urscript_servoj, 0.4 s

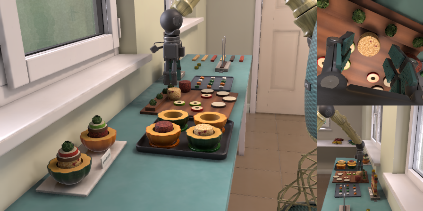R joints 147 15 23 111 -33 -48 44, 682 -128 99, 0 0 -100, -12 -99 0, 68. Torso joints 425. Camera 571 1182 431, 12 -94 -32, -99 -12 -4
servoj([2.5736, 0.2540, 0.4039, 1.9345, -0.5795, -0.8293, 0.7696])
rq_move(100)
set_torso([0.425])

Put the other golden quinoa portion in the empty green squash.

servoj([2.5479, 0.2352, 0.3902, 1.9517, -0.5883, -0.7781, 0.7814])
